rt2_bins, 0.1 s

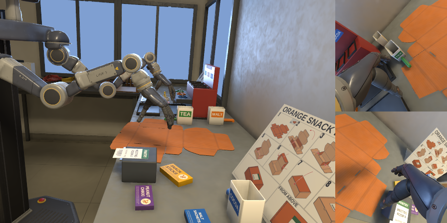R 693 -38 926, -12 -3 -99, 96 26 -12, 96, tips 15 -12 123, 21 106 124, 4 106 125, -13 107 122, -28 104 102. L 581 468 924, -9 -1 -100, -99 -12 9, 96, tips 15 12 123, 21 -106 124, 4 -106 125, -13 -107 122, -28 -104 102. Base. Camera 955 -890 1204, -23 94 -25, 96 26 6

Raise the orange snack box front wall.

0 128 128 120 128 128 128 0 128 128 128 128 128 128 128 128 128 128 128 128 128 128 128 128 128 121 128 128 128 0 128 128 128 128 128 128 128 128 128 128 128 128 128 128 128 128 128 128
